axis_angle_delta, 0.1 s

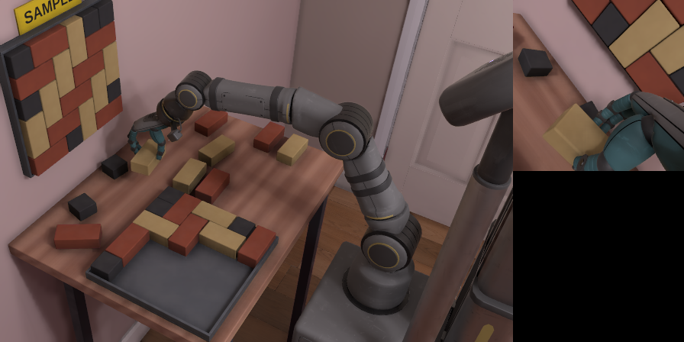R 614 71 91, 1 0 -100, 99 16 1, 38, tips 13 13 105, 18 64 106, 4 65 105. Base. Camera -24 886 940, 31 -69 -66, -88 -47 7

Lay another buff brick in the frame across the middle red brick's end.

position: -2.7 3.1 0.3; rotation: 0.00 0.00 1.00 13.5; gripper: 2.4; thumb: 0.2 2.5 -0.6; index: -0.1 -1.6 -0.3; middle: 0.1 -1.0 -0.2
base: 0.0 0.0 0.0
